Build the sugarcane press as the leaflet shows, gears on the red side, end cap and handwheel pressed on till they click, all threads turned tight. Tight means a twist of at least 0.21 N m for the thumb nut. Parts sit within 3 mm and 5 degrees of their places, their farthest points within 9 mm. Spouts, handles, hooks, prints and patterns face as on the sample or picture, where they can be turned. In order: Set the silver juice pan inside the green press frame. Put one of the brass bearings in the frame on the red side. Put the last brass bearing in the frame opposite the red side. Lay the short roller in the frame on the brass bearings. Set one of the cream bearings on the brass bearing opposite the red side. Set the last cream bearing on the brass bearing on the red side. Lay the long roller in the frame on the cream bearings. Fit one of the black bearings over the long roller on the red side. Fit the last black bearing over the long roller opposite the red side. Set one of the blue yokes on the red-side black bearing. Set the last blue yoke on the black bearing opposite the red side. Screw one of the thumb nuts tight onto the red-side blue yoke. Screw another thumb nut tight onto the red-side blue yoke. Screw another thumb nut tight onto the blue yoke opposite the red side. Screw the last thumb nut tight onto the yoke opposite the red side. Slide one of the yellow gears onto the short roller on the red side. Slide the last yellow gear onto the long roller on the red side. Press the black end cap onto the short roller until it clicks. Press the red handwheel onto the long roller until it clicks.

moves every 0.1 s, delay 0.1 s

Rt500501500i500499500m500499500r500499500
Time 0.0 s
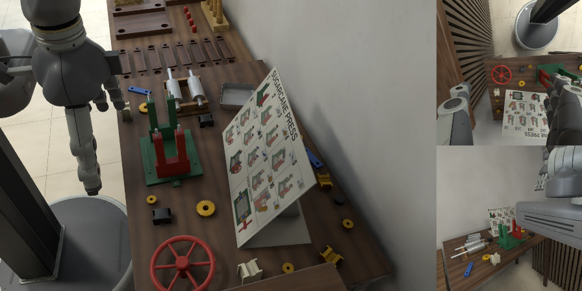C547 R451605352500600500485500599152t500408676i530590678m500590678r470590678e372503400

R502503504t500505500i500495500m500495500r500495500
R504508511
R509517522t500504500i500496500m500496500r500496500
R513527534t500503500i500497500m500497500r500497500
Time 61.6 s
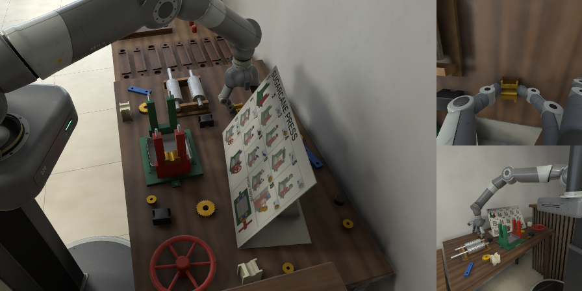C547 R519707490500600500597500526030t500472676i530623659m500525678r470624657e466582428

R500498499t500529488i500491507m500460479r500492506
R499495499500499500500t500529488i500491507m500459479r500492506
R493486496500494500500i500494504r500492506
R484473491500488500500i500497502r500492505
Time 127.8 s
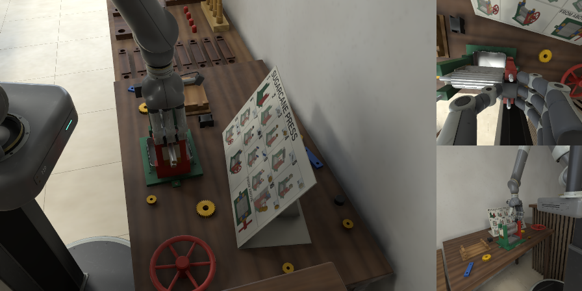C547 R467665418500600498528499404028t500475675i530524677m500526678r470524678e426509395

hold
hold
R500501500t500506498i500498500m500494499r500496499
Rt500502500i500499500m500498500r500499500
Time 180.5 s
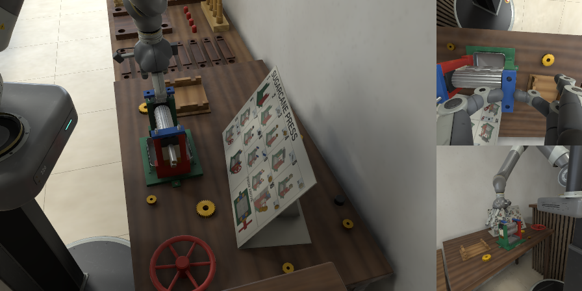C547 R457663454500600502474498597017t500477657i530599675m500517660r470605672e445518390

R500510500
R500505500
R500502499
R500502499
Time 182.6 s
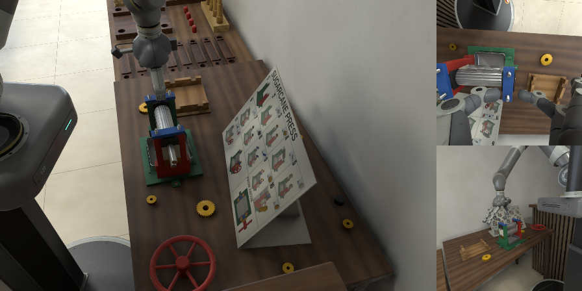C547 R457659454500600502474498597032t500471658i530622659m500526660r470623658e443516389

R500497500
Rr500501499
hold
R500500500
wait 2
Rt500493508m500507507
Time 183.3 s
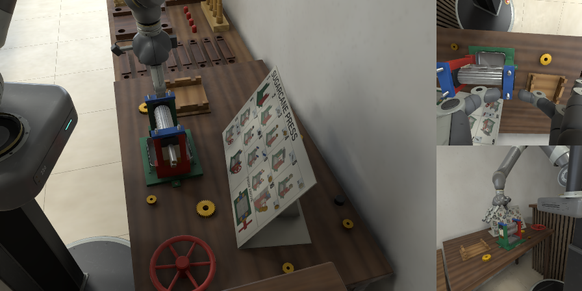C547 R457658454500600502474498597031t500472658i530625657m500526660r470625657e443516388

Rt500476518m500527518
Rt500455520m500549519
Rt500445511m500554510
Rt500462503
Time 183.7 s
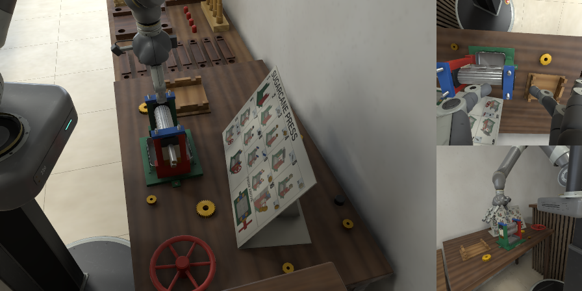C547 R457658454500600502474498597098t500442678i530625657m500563680r470625657e443516388

Rt500479498m500518497
Rt500489497
hold
R501498499t500501499m500496500
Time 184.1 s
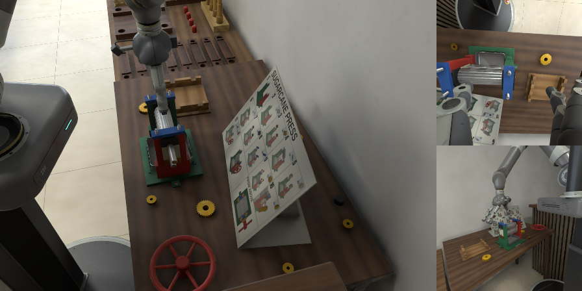C547 R457658454500600502474498597152t500410677i530625657m500590678r470625657e443516388

R505492497t500510499m500488500
R512486493t500511500m500488500
R526480484t500510499m500489499e500495478
R539476478t500508499m500489499
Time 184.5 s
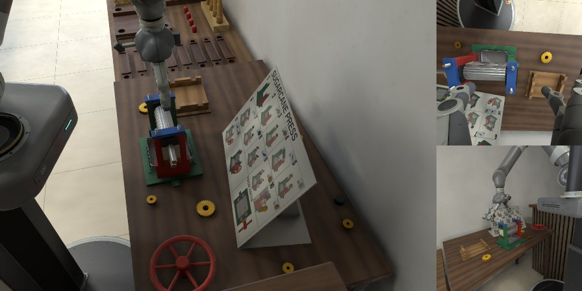C547 R461653452500600502474498597136t500419676i530625657m500578678r470625657e441514385

R545477475t500507500m500489500
R546480474t500506500m500488500
R547483475t500507500m500487500
R548484475t500508499m500488500
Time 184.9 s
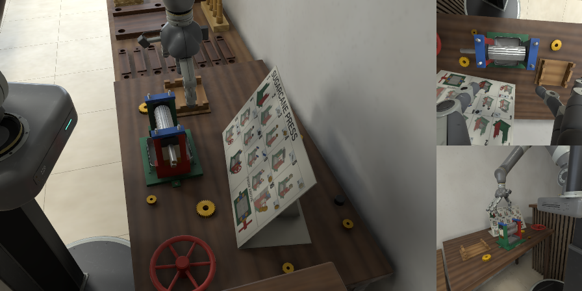C547 R478645442499600502474498596117t500426676i530625657m500566678r470625657e442512374

R549486476t500508499m500488500
R550487476t500508499m500488500
R550489476t500509500m500488500
R550490476t500510500m500488500
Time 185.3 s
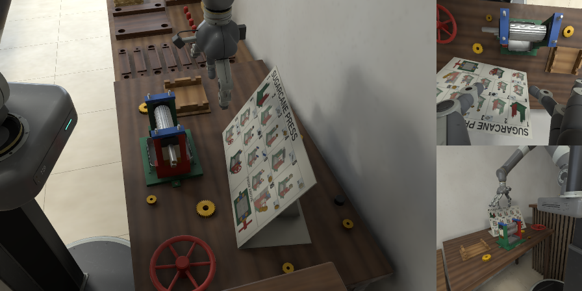C547 R502637430499600502474498597090t500435676i530625657m500549678r470625657e446515367

R550492476t500510500m500488500
R550493477t500510500m500488500
R550495476t500510500m500489500
R550497475t500512500m500495500
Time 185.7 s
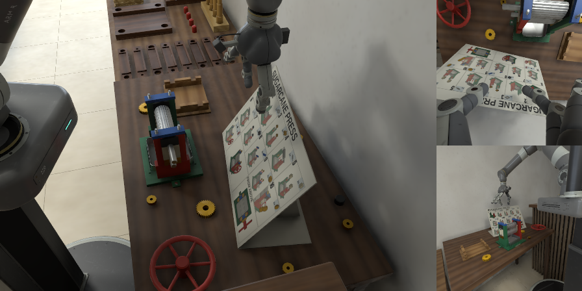C547 R524634419499600502474498597066t500446676i530625657m500535678r470625657e454521363

R550499474t500512500m500496500
R550501474t500512500
R549505472t500512500
R547508470t500503500
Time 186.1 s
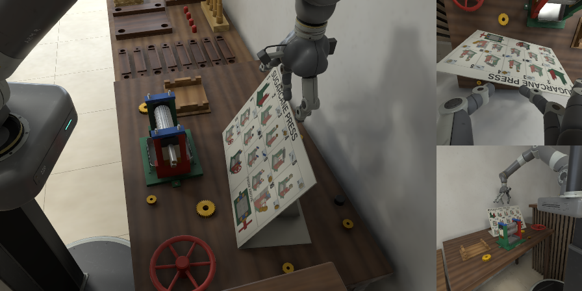C547 R546634407499600502474497597048t500459676i530625657m500530678r470625657e464531361

R544513468t500506499i500498501m500488497r500497503
R541517467t500503500i500500499m500499500r500500501
R537524467t500505500i500501499
R533530467t500501500m500504501
